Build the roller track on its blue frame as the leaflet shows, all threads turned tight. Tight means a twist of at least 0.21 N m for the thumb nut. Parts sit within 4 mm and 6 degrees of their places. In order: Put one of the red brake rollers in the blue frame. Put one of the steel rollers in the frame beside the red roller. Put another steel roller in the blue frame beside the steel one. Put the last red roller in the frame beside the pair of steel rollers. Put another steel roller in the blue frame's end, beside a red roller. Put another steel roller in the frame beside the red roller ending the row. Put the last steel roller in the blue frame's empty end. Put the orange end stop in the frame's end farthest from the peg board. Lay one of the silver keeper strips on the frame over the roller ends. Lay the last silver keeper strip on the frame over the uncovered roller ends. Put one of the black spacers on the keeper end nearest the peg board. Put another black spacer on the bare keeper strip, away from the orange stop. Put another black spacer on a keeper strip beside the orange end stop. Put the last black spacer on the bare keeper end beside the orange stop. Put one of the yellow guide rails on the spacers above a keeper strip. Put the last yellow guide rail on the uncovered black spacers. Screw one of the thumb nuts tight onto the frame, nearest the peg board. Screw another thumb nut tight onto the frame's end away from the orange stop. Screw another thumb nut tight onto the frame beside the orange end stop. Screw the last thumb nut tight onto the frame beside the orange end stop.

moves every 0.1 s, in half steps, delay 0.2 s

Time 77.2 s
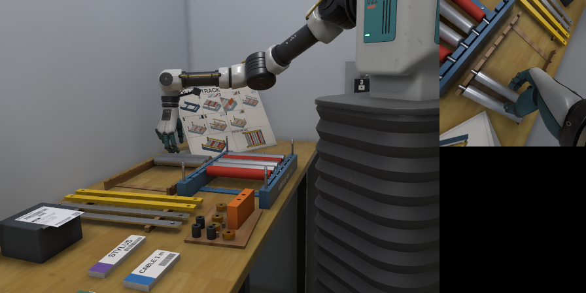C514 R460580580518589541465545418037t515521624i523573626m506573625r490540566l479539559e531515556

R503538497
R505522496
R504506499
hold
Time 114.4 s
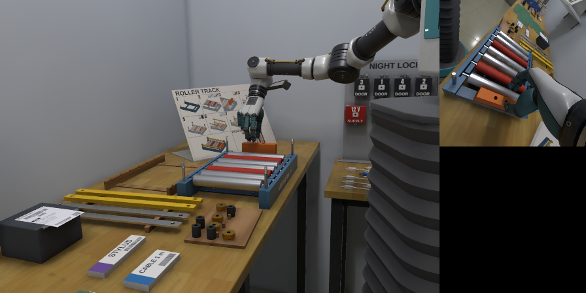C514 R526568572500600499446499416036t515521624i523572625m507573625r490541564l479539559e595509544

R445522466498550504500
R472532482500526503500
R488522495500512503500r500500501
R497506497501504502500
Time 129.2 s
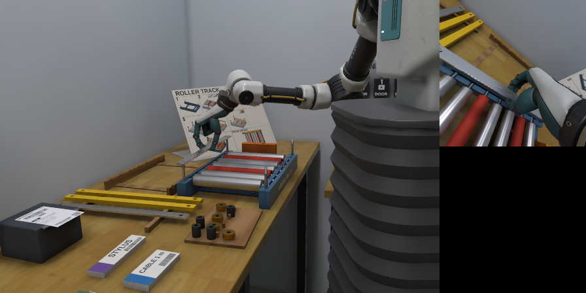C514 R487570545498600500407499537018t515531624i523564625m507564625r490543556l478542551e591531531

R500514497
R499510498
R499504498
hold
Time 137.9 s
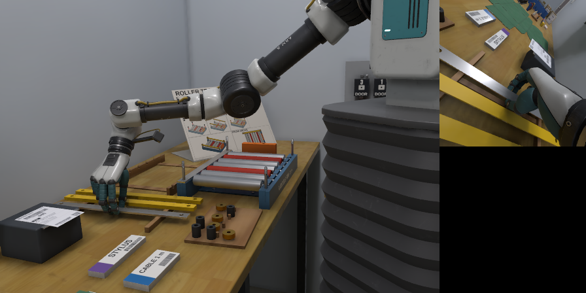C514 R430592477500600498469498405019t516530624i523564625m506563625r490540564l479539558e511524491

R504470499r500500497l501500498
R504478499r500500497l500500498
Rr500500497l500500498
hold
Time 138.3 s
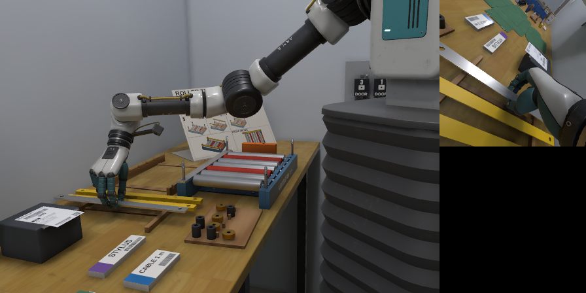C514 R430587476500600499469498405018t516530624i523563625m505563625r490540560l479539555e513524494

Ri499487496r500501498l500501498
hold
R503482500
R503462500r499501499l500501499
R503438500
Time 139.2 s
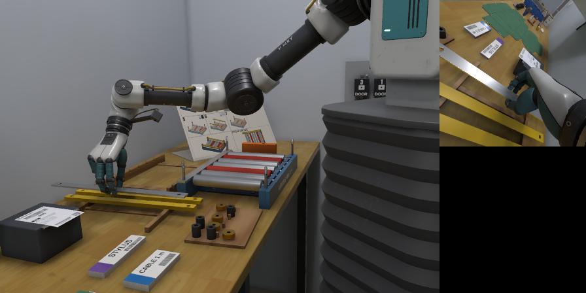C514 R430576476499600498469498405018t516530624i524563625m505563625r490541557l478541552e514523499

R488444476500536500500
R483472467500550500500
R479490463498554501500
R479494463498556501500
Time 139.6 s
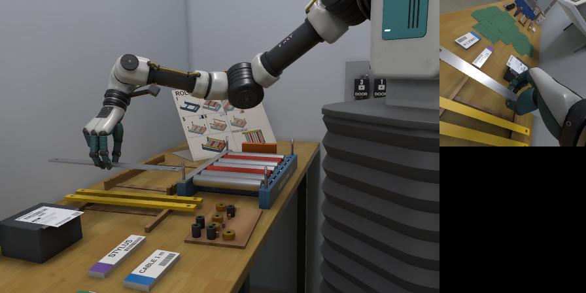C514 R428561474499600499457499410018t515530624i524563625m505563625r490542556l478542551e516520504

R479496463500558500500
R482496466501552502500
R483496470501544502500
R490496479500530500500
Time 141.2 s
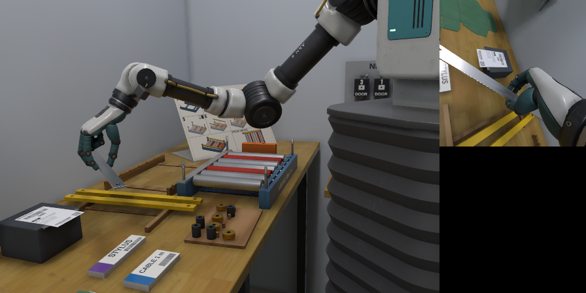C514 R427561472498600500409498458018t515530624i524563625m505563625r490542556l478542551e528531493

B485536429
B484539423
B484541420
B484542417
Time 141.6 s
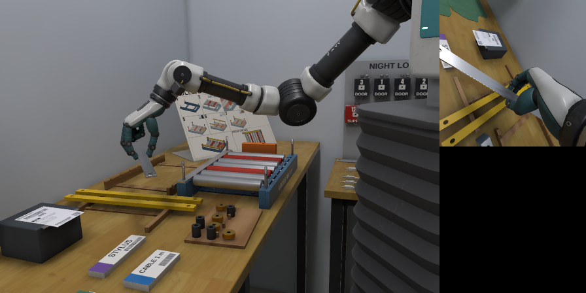C514 R449560491498600500403498474018t515530624i524563625m505563625r490542556l478542551e551531494

B484542418
B484543417
B484541420
B485538425
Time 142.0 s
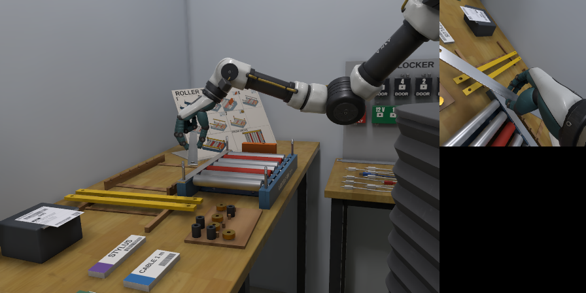C514 R482560510498600501400498498018t515530624i524563625m505563625r490542556l478542551e581531489

B486535431
B487532437
B488528445
B490523454
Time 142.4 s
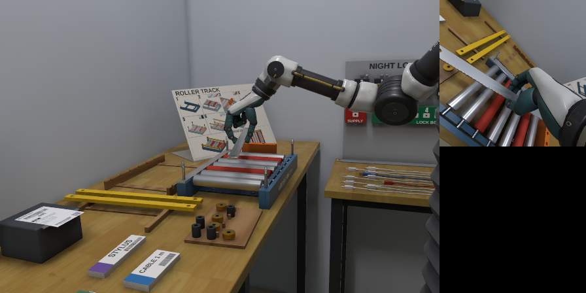C514 R520560521498600501402498522018t515530624i524563625m505563625r490542556l478542551e613531476

B492517465
B495512475
B497507487
hold
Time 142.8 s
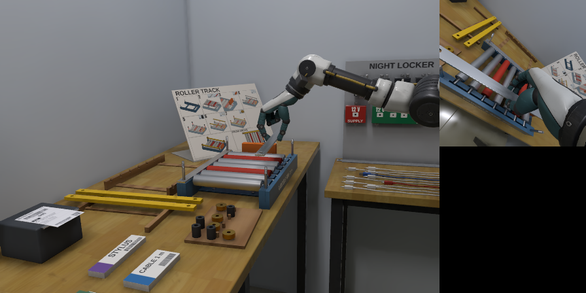C514 R539560523498600502406498534018t515530624i524563625m505563625r490542556l478542551e625531468

hold
hold
hold
hold
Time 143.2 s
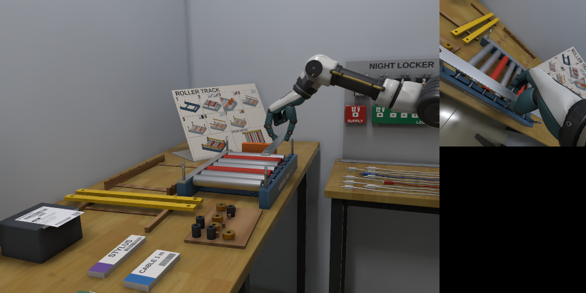C514 R542560523498600501406498535018t515530624i524563625m505563625r490542556l478542551e626531467

hold
hold
hold
hold
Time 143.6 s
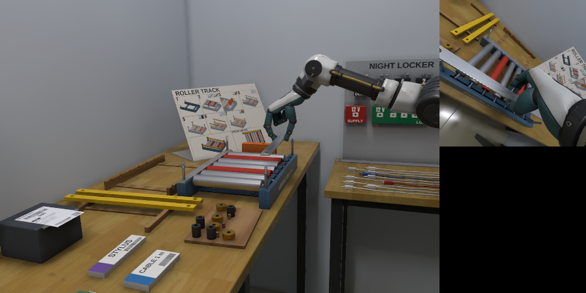C514 R541560523499600502406498535018t515530624i524563625m505563625r490542556l478542551e626531467

R503508495500502500500
R504522492500504500500
R502530490
R502526493500502500500
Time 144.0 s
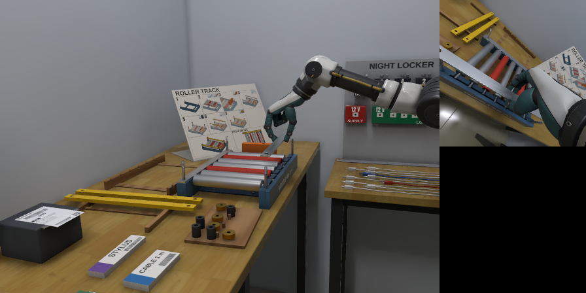C514 R542562523499600501407498536018t515530624i524563625m505563625r490542556l478542551e626531467

R502514496
hold
hold
hold
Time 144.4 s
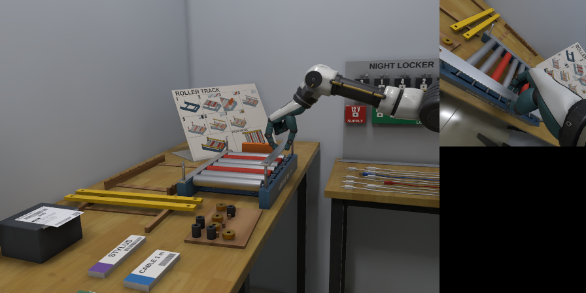C514 R542567522499600501407498537018t515530624i524563625m505563625r490542556l478542551e626534464

R500500500
R500506500498500501500
R500510500
R502508499
R500502497
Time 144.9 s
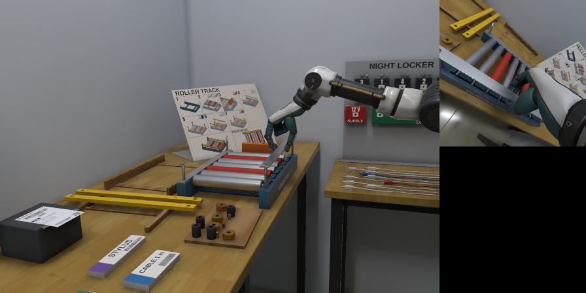C514 R542568522498600500407498537018t515530624i524563625m505563625r490542556l478542551e626534464

hold
hold
hold
R502502496
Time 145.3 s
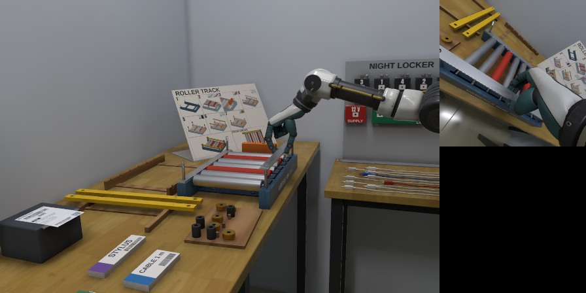C514 R542570523498600500407498537018t515530624i524563625m505563625r490542556l478542551e626534464

R502508496
R502514496
R500512497
R500510497
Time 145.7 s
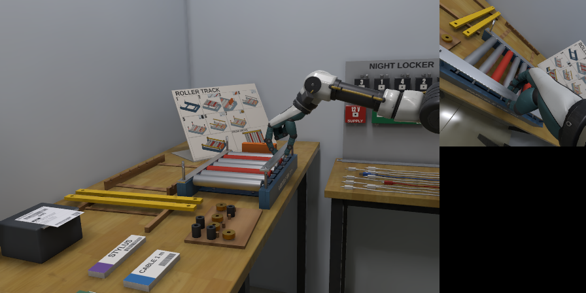C514 R542571522498600500407498537018t515530624i524563625m505563625r490542556l478542551e626534464

R500504497
hold
hold
R503496497
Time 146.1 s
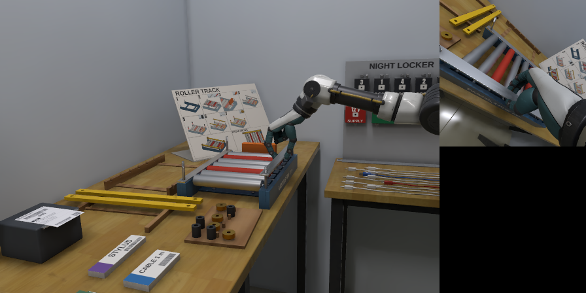C514 R541574522498600500407498537018t515530624i524563625m505563625r490542556l478542551e626535463

hold
hold
R500508497
R500520497
R500522497
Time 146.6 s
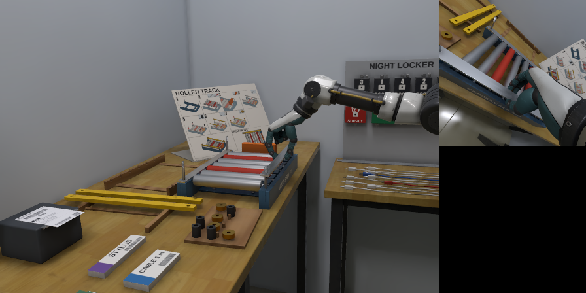C514 R542574522498600500407498537018t515530624i524563625m505563625r490542556l478542551e626535463

R502514499
R502506499t503524491i498486495r500501499
hold
hold
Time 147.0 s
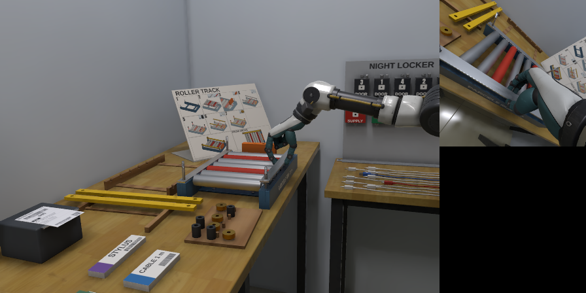C514 R542579523498600500407498537018t515530624i524563625m505563625r490542556l478542551e625536462

hold
R500496497t501513496i499493498m501494497
Rt499500500i500499500m500499500
Rt500498500i500502500m500502500
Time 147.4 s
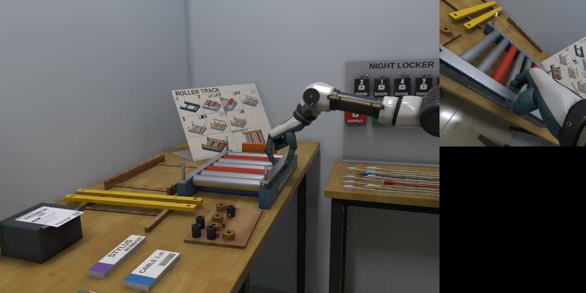C514 R542579523498600500407498537018t515530624i524563625m505563625r490543556l478542551e625536462

Rt500497500i500504500m499504500
Rt500496500i500506500m500507500r500499502l500499501
Ri500505500m500506500r500498506l501497503
Rr500499504l500499504
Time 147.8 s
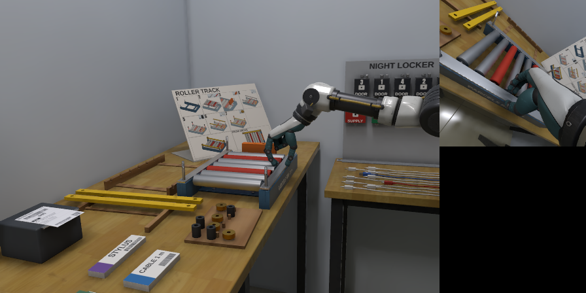C514 R542579523498600500407498537027t515526624i524567625m505567626r490542556l478542551e625536462

Rm501501500r500499503l500499503
R498486494r500499505l501499506
R489470491
R467466476500498500500r500500504
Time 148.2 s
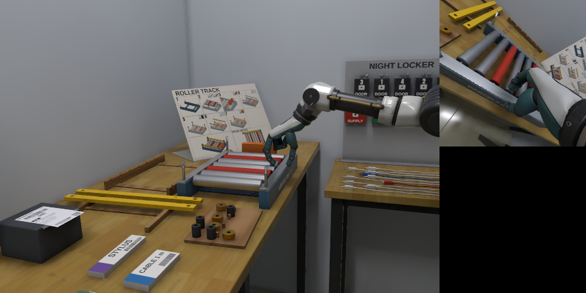C514 R541578522498600500407498537032t514523624i524570625m506571626r490540562l478539556e625536462

R434478456500496500500
R410490437500494500500
R407496427502492499500
R416496422502492499500
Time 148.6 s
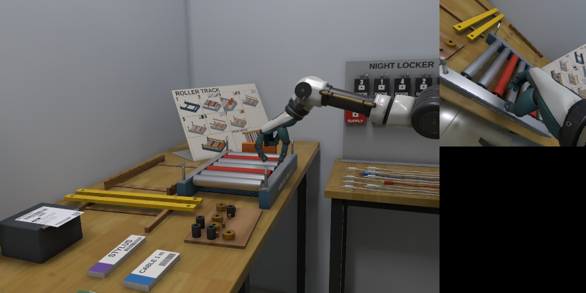C514 R532574517498600500407498536032t514523624i524570625m507571626r490540566l479539559e619536459

R426496416500492500500
R434494409500494500500
R441496403499494498500
R447496398499492498500
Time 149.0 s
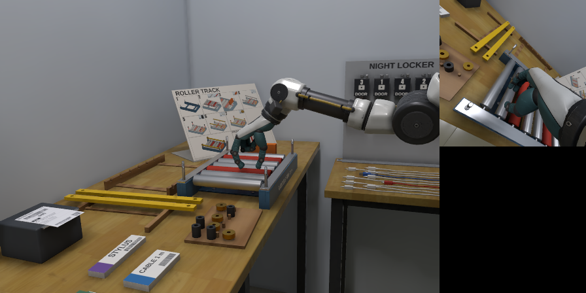C514 R515574501499600500405499530032t514523624i524570625m507571626r490540566l479539559e603536448

R458496394500492500500
R466496392500494500500
R475500390500494500500
R484510406500494500500
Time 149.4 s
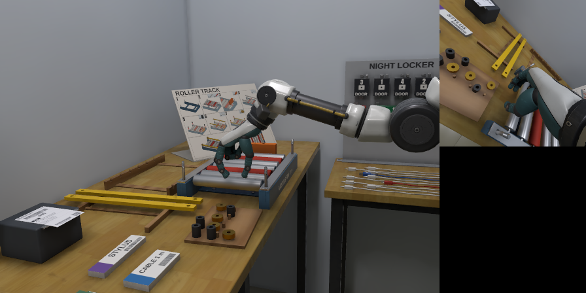C514 R505574480499600500403499526032t514523624i524570625m507571626r490540566l479539559e595538435

R491524440
R497530471
hold
R500502497
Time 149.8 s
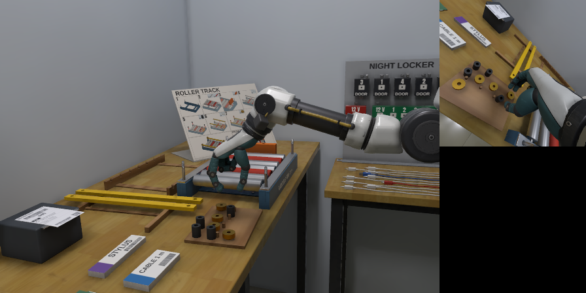C514 R501579464500600500403500523032t514523624i524570625m507571626r490540566l479539559e593540421

hold
hold
R503510497502498499500t501503500i500499500m500498499
R503526497t501508499i500497500m500495499r500500499l500501499
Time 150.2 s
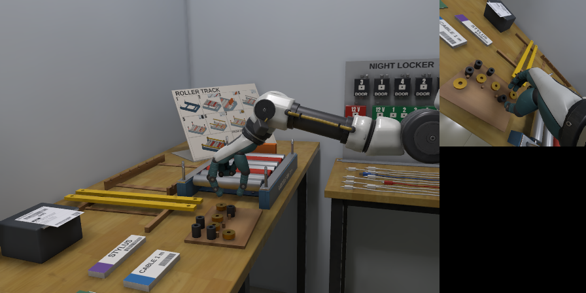C514 R501579464499600500403500523032t514523624i524570625m507571626r490540566l479539559e593541420

R504542499t501503500i500499500m500498500r500500501l500501500
R503548497t500499500r500500501
R503540497l500500501
R503522497
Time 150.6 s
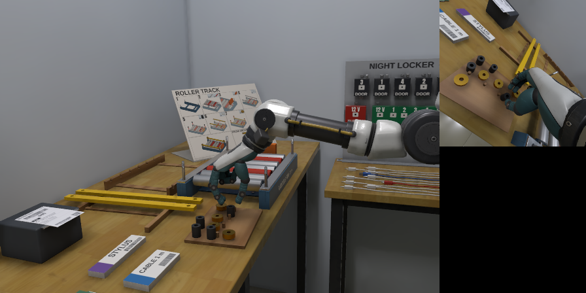C514 R502586464500600500402500522025t515528624i524568625m507568625r490540566l479540559e594541421

R502508499
hold
hold
hold
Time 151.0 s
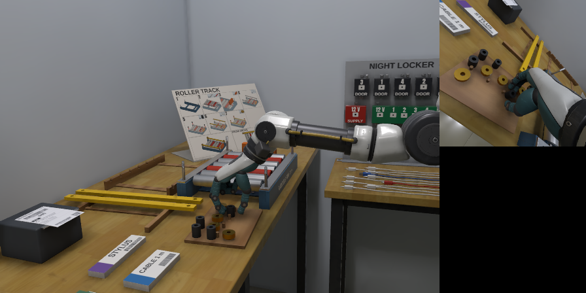C514 R502591464500600500402500522028t515525624i524569625m507568625r490540566l479539560e594541421

hold
Rt500505500i500495500m500494500
Rt500503500i500497500m500499500
Rt501508498i500496499m500496498r500500498l500500499
Rt500504500i500495500m500495500r500500499l500499500
Ri500496500m500496500r499500500
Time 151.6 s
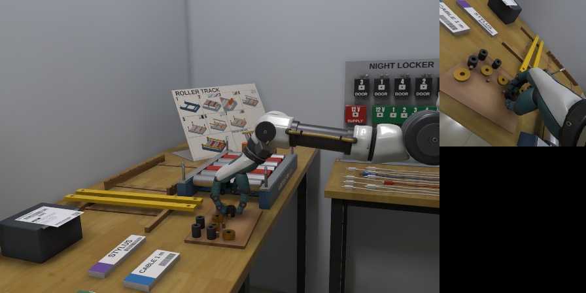C514 R502591464500600500402500522022t515528624i524565625m507565625r490540566l479539560e594541421

Rm500497501r500500501
Rt500499500m500499500
Rt501508497i499496499m499496498r500500499l501501498
Rt502517495i499493498m499493497r500500497
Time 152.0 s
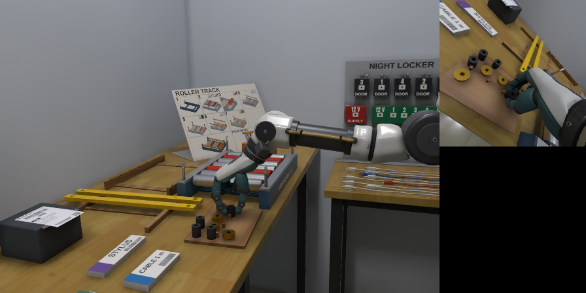C514 R502591464500600500402500522015t515531624i524562625m507561625r490540566l478538560e594541421

Rt502520493i499491497m499491496l501500497
Rt501517494r500500497l501500497
R500496497t500511497i499492498m500495498r500500497
R500490497r500500497l500500498
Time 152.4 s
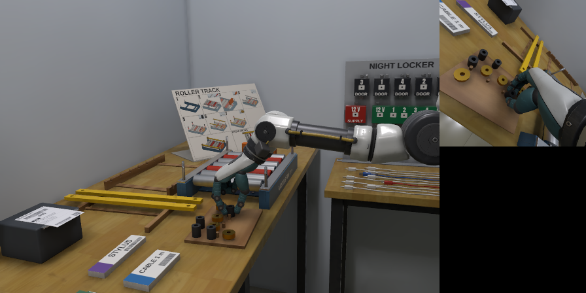C514 R502591464500600500402500522011t516534623i524561625m506559624r490540563l479539557e594541421

R500472497r500500497l500500498
R500450497t501512496l500500498
R500426497r500501497l500501498
R502410499
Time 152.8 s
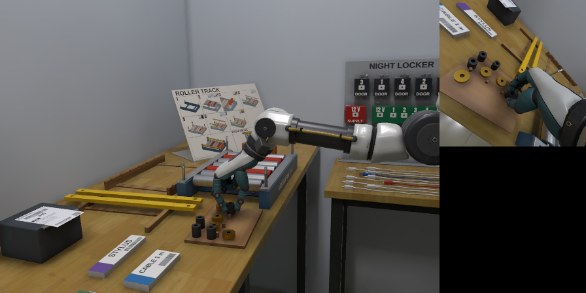C514 R502586464500600500402500522011t515534624i524561625m506559624r490540559l479539554e594541420

R503398500500498500500
R511402504499494498500r500501499l500501499
R536424524499478498500t502514495i498491497m500494498
R567452548500458500500t502516494i498490496r499501499l500501499
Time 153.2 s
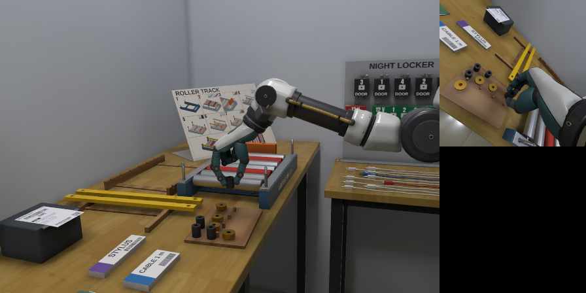C514 R502570464500600500402500521011t515534624i524561625m506559624r490541558l479540552e592540421

R588480567500444500500t502518494i498489496m500492497r499501499l500501499
R594494570500440500500
R580506558500450500500r500501499
R555514537500466500500m500493497
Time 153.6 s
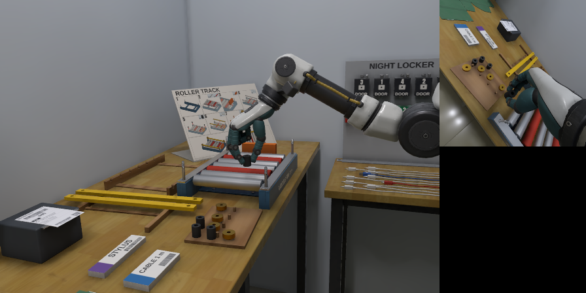C514 R515562474500600500400500492011t515534623i524561625m506559625r490542556l478542551e599541435

R526510515499482498500t502514495i498491497m500495498
R508504504t501511496i498492497m500496498
R502498499
hold
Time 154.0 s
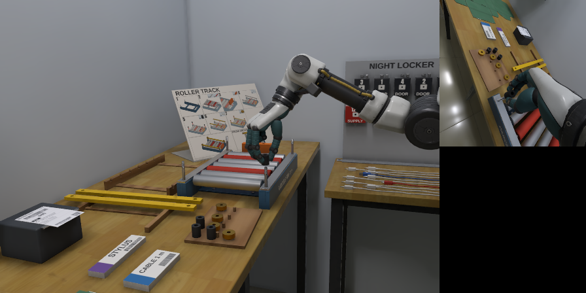C514 R525564481500600500404500471011t515534624i524561625m506559625r490543556l478542551e610539449

hold
hold
hold
R500498497
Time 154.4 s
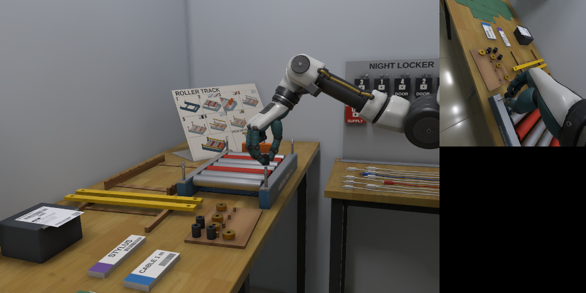C514 R525564482500600500404500471011t515533623i524561625m506559625r490543556l478542551e610539449

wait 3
R503498500
R504502502
R503504500
R503506497
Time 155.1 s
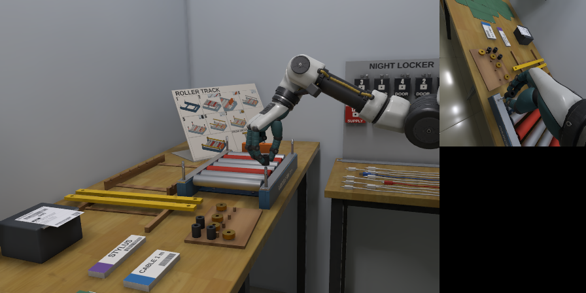C514 R525565482500600500404500471011t515533623i524561625m506559625r490543556l478542551e610539449

R502506496
R500506497
R500502497
hold
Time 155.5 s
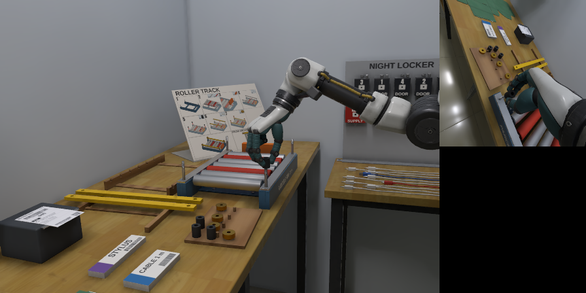C514 R526567482500600500404500471011t515533623i524561625m506559625r490543556l478542551e611540449

hold
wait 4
R500502497
R500508497t502513496m500497499
R500514497
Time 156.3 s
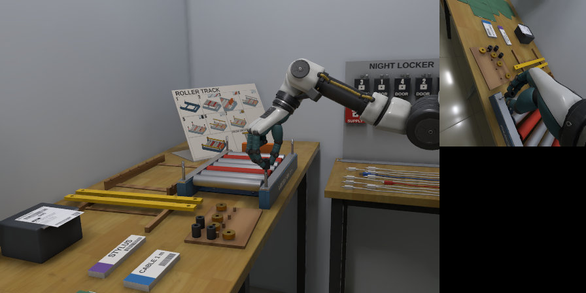C514 R525567482500600500404500471011t515533623i524561625m506559625r490543556l478542551e611540449

R500514497
R502512499
R502506499
hold
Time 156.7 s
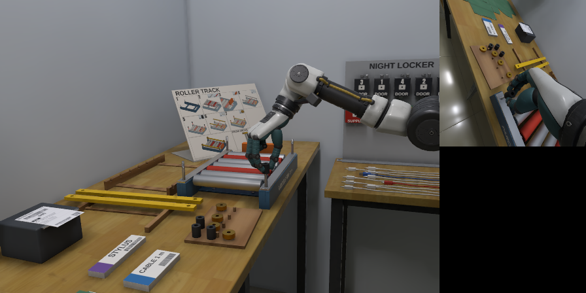C514 R525571482501600500404501471011t515534623i524561625m506559625r490543556l478542551e611540448

R502498496501500502500
hold
hold
hold
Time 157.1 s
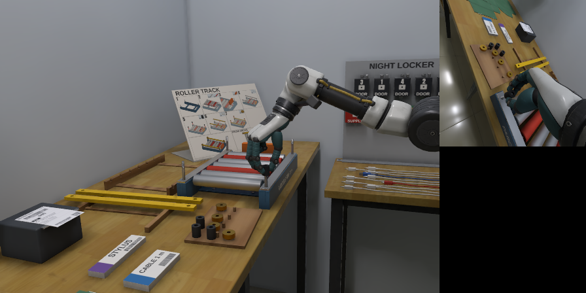C514 R525571482500600500404500471011t515534623i524561625m506559625r490543556l478542551e611540448

R500506497
R500516497
R500528497
R500532497
R500526497
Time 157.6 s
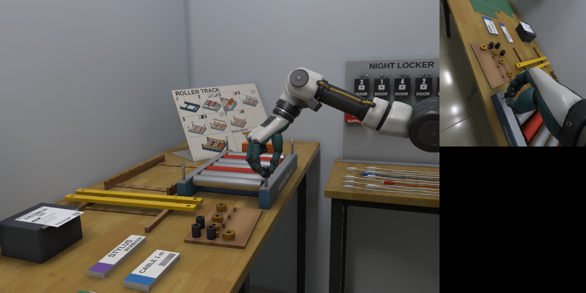C514 R525573482500600500404500471011t515534623i524561625m506559625r490543556l478542551e612541448

R500514497
hold
hold
hold
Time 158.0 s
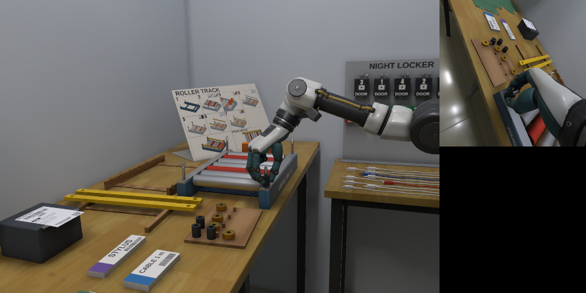C514 R525579482500600500404500471011t515534623i524561625m506559625r490543556l478542551e612542446

Rt501506498i499496499m500498499
Rt500499500i500499500m500499500
Rt500498500i500502500m500502500
Rt500496500i500504500m500505500
